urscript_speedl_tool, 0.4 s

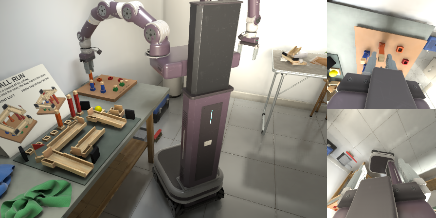R 529 469 1416, 0 100 0, 69 0 -72, 94. L -485 560 1402, -1 100 0, 37 1 93, 30. Base. Camera 690, 0 52 85, 100 0 0

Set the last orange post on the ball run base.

speedl(in_tool([0.001, 0.000, 0.000, 0.00, 0.00, 0.00]), a=5) # right
rq_move(0) # right
speedl(in_tool([-0.040, -0.120, -0.093, 0.00, 0.00, 0.00]), a=5) # left
rq_move(173) # left
set_base([0.000, 0.000, 0.000])
